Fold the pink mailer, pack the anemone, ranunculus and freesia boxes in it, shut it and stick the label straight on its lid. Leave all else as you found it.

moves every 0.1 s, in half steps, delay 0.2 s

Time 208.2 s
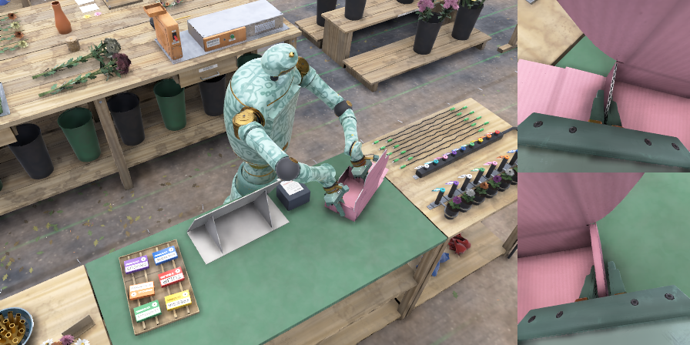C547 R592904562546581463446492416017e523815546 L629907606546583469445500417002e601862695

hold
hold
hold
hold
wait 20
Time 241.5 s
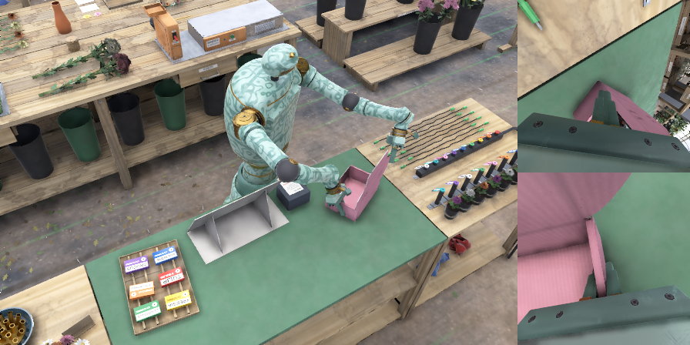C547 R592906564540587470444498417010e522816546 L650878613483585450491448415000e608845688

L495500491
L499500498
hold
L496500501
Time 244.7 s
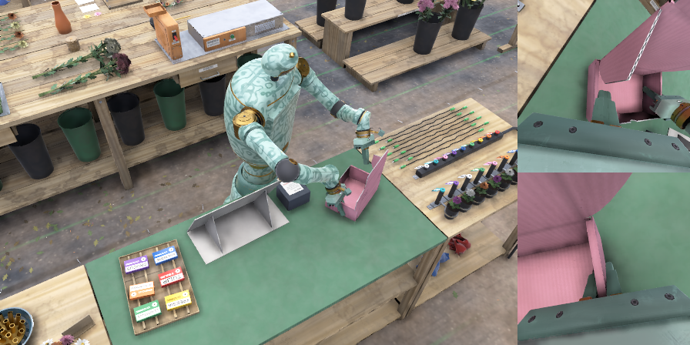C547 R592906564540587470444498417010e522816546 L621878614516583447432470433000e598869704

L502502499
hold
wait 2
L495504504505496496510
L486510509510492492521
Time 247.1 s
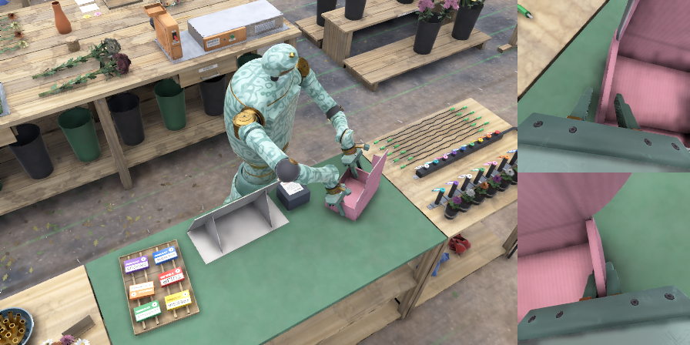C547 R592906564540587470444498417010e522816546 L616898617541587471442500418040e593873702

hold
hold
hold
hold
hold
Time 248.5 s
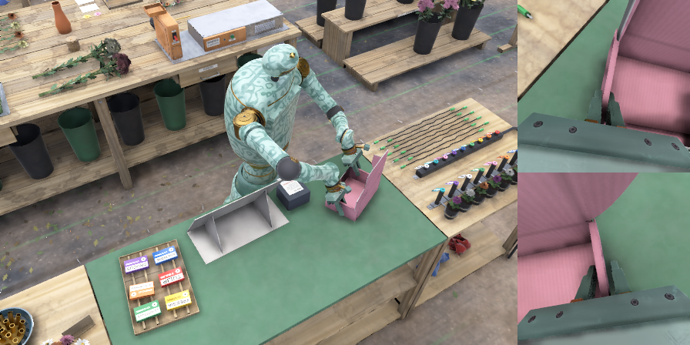C547 R591900564539586467444494418027e522811546 L616898617541587471442500419009e593873702

R483436500518494498500
R485458493530492496500
R483468489536490494500
R486472486536494494496
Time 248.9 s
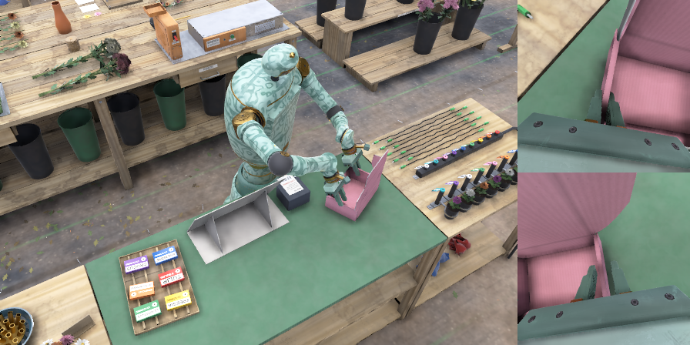C547 R587886564542588478446504416027e510803541 L616898617541587471442500418009e593873702

R489478481533500497500
R494484472532508499493 L500500500
R498488469533516503500
R498492465532520506482
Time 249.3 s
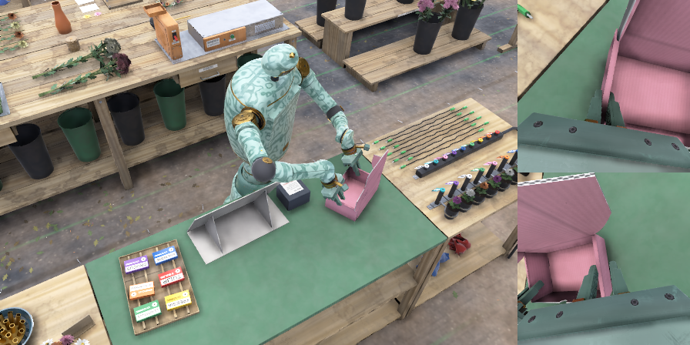C547 R585881559545590500447526419018e497805536 L616898617541587471442500418009e593873701

R500494464530520506500
R500496464530520506500
R502496463532522506500
R502496463532522506500
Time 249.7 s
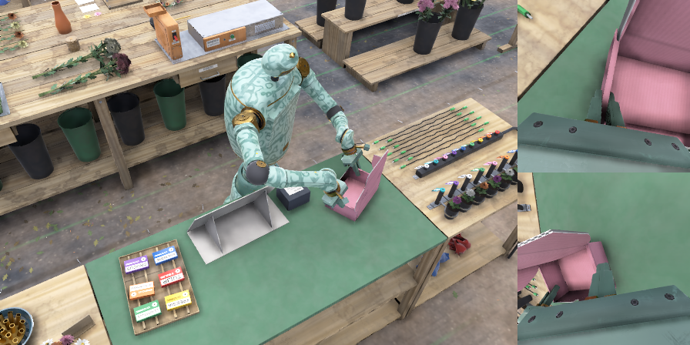C547 R585879552542590514435540436000e493808535 L616898617541587471442500418009e593873701

R502496463530520506500
R511496460527518505500
R527496456523514505500
R546500462514510504500
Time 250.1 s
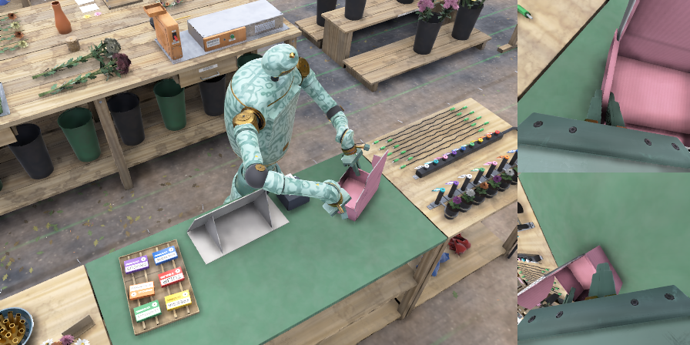C547 R586879543541587528425549456000e494812535 L616898617541587471442500418009e593873701

R563500480
R563500503
R547500526
R528500530
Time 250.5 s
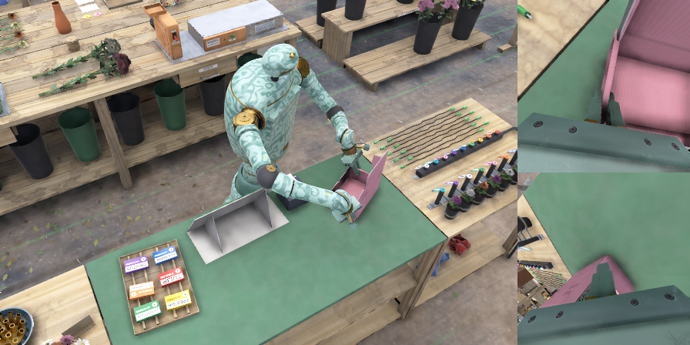C547 R598879539541586532422551463000e506815538 L616898617541587471442500418009e593873701

hold
hold
hold
hold
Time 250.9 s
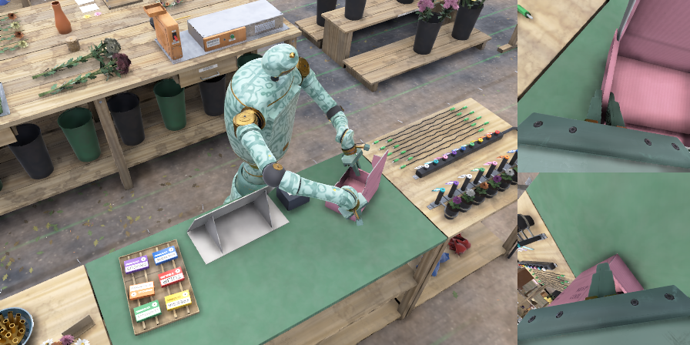C547 R601879543541586532422551463000e509815539 L616898617541587471442500418009e593873701

R499498503
R499496503
R499496503
hold
R498498501
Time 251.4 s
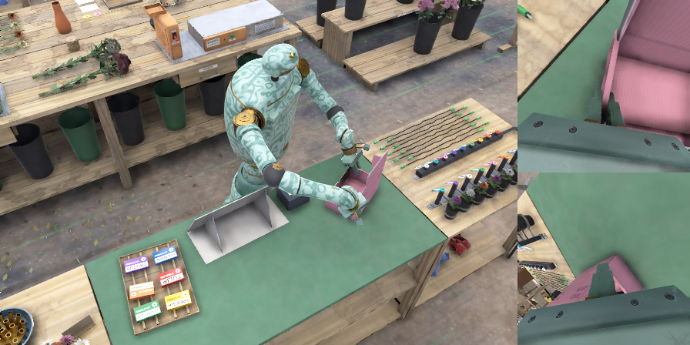C547 R601879543541586531422551463000e509815539 L616898617541587471442500418009e593873701

hold
hold
R483500512e485490495
R464500525502500499500
R452500538
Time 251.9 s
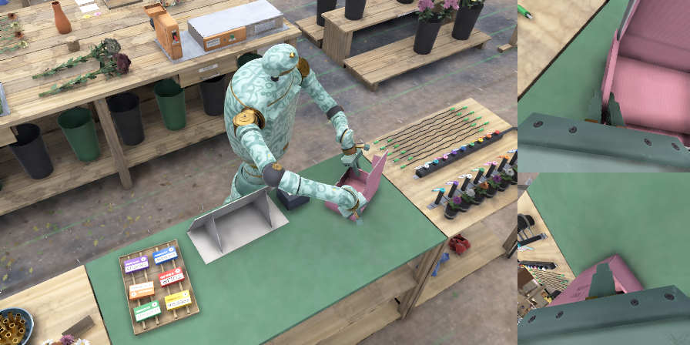C547 R600879544541586532422551462000e508814539 L616898617541587471442500418009e593873701

R451500547
R464500549496496495500
R481500547490488489500
R496500542484482484500
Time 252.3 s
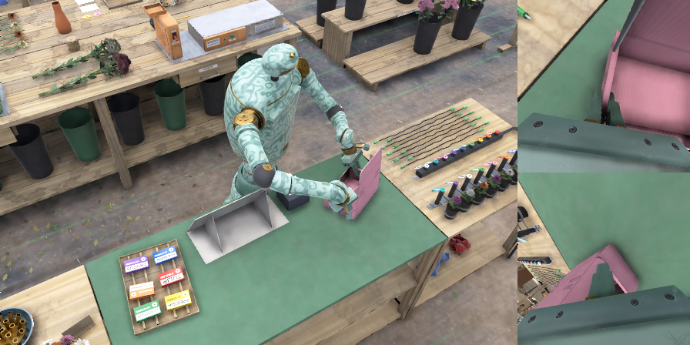C547 R591879552542585531424552462000e498812536 L616898617540587471441500420009e593873702

R507498538481478481500
R514498533481476481500
R518500527479474482500
R523500524477474483500
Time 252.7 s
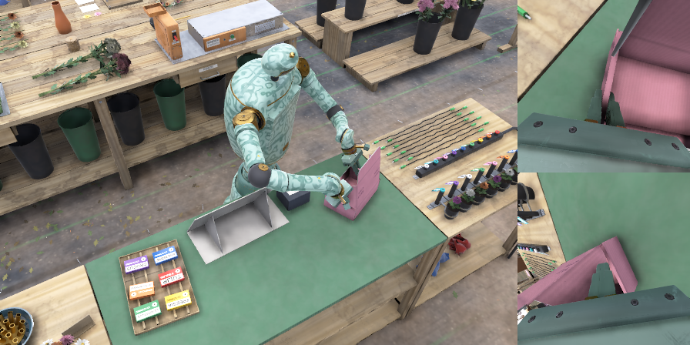C547 R592878560549583526437555445000e496811536 L616898617540587470441500419009e593873702

R526500520477474483500
R532500518476476481500e521494505
R537500514477476483500e528494507
R541500507482482485500e531498508
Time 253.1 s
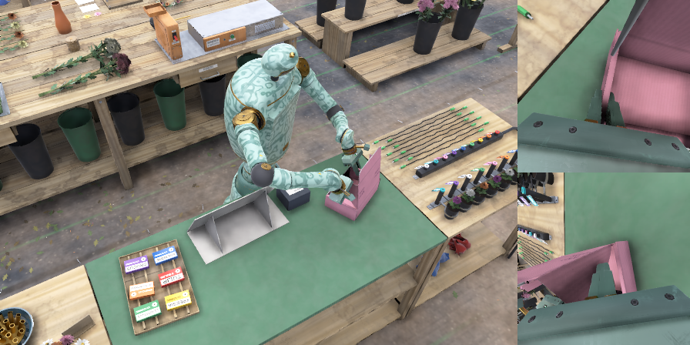C547 R597878564555580521455550426000e499811536 L616898617541587472442501418009e593873702

R540500500488488489500
R505500502494498496500
R462500507500508500500
R437500508493510505500
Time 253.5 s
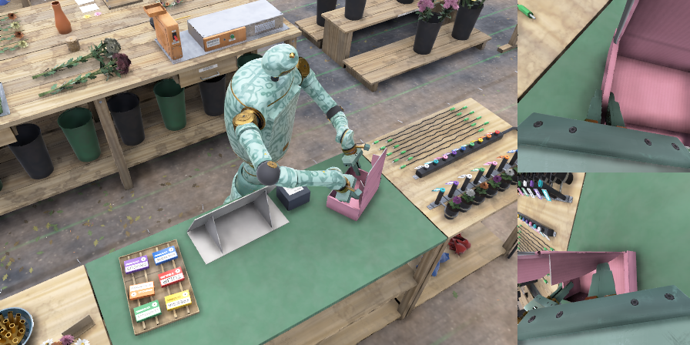C547 R602878565559578519466546418000e503810538 L616898617542587472443501418009e593873701

R432498507479506507500
R443496506475504507500
R457496505479502507500
R475498500487502505500
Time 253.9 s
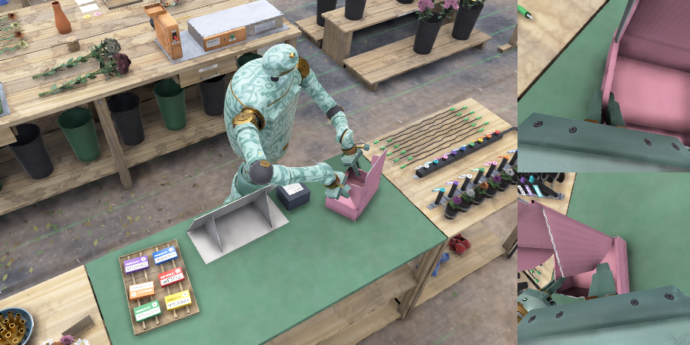C547 R589878567558581507460536416000e496807536 L616898617541587471442500418009e593873701

hold
hold
hold
hold
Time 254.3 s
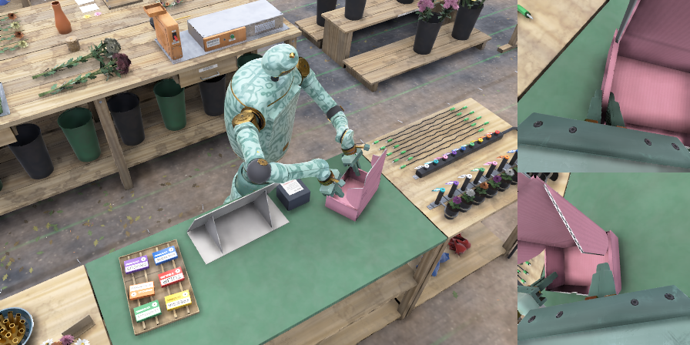C547 R586878567556583502458530414000e495806536 L616898617541587471442500418009e593873701

L500500500500500500521
hold
hold
hold
R494492502501500502510 L495488504
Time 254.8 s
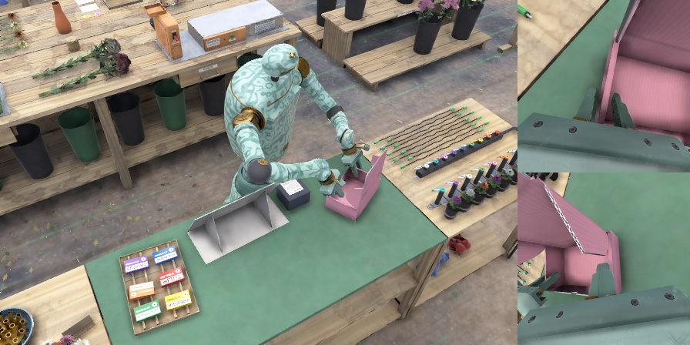C547 R586878567556583502458530414000e495805536 L616898617541587471442500418030e593873701

R489480504499500504507 L488466508
R480466505498500505505 L481440519
R473452507498500507500 L479420531501500502500
R469444507498500511513 L483412542501500504506e518482498
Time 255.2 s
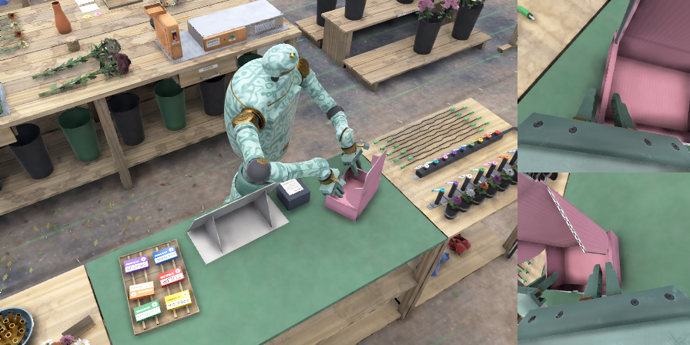C547 R585875567554584502458529414004e493803536 L614893618541587471442500418030e593873701

R467438508498500511500 L491412552503498508500e555448517
R465436508498500511508 L500414559503498509509e591402540
R465434508498500511500 L504416564506498511500e600370560
R465434508496500514508 L503418569507496513504e583366566
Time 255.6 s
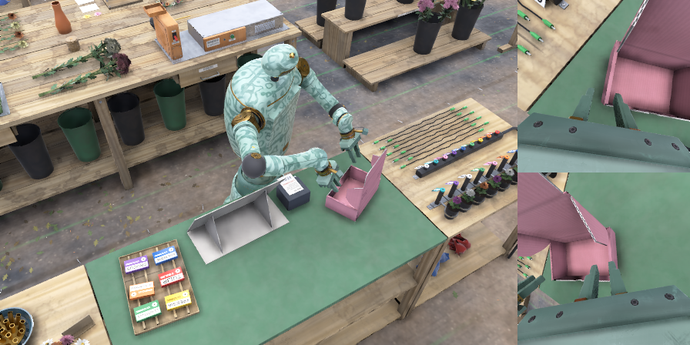C547 R578863568549587500456525414027e488796537 L611876627538588472442498418040e603863705

R465434508496500514500 L504416571505496513500
R465436508498500511508 L505418568505498513505
R464436506498500511500 L504418566504498511500
R464436506496500512508 L504418566504498511504
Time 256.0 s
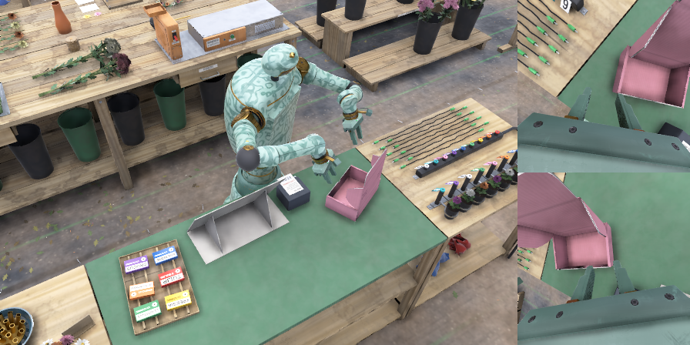C547 R571850570541591498454519413043e483789539 L612858641532591475444496417049e616839718

R465434508496500514500 L503416567505496513500
R467436509498500513509 L504416566505496513507
R469440507498500511500 L504418566504498511500e491412569
R472450506497500510500e493484509 L504426560501498510500e484422563
